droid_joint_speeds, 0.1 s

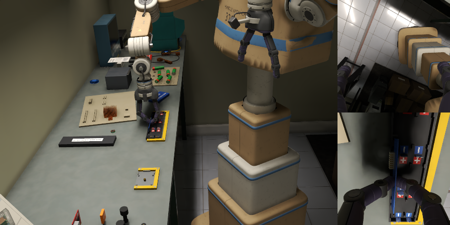R joints 81 14 -116 75 -58 0 2, 405 -173 27, -1 4 -100, -87 50 3, 0, tips 0 -5 145, 0 7 146. L joints 156 47 -121 135 -75 43 -99, 259 306 374, 0 0 -100, 0 -100 0, 126, tips 0 75 146, 0 -74 147. Torso joints 626. Base. Camera 853 1050 730, -35 -81 -46, -90 43 -8

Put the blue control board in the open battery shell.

[0.00, 0.00, 0.00, 0.00, 0.00, 0.00, 0.00, 1.00, 0.000, 0.000, 0.000, 0.000, 0.000, 0.000, 0.00, 0.00, 0.00, 0.00, 0.00, 0.00, 0.00, 0.00, 0.000, 0.000, 0.000, 0.000, 0.000, 0.000, 0.000, 0.000, 0.000, 0.00]
